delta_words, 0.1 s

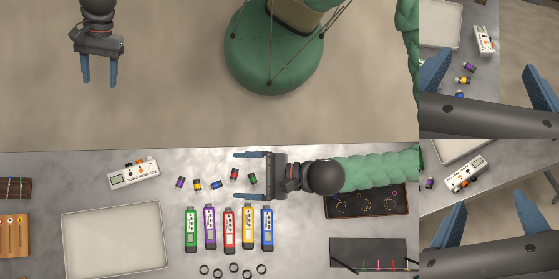R -285 881 267, -13 61 -78, -99 0 17, 60. L 75 882 19, -94 35 3, 1 -5 100, 90. Camera 1918, 0 99 12, 100 0 0

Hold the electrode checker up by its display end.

R right 20 down 13 near 20 tipaway 1 ccw 2 L left 12 down 5 away 2 tipaway 0
